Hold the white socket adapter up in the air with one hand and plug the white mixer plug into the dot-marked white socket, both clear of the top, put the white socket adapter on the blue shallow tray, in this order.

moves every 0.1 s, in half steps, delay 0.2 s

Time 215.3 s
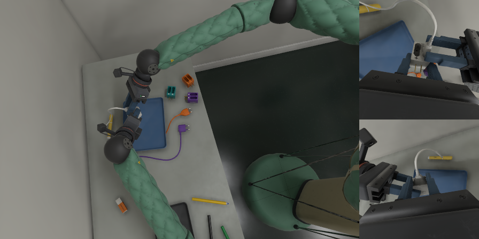C569 R440681325450570449458531585034e586632401 L447688323501562578556434551039e521688183

hold
hold
hold
hold
hold
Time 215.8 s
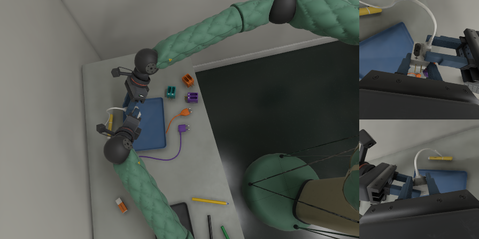C569 R440680325450570449458532585034e585631400 L447687323501562579555434551039e521688183

R498488501499500503510
hold
hold
hold
R504490504
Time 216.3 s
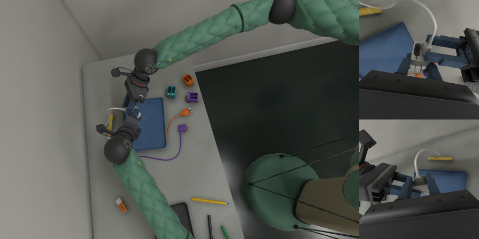C569 R439680324450570449457531585044e585631400 L447688324501562578555434551039e521688183

R510470515
R515446526
R523424538
R530416541 L504496500499500503500
R530416543 L503502501499504512500
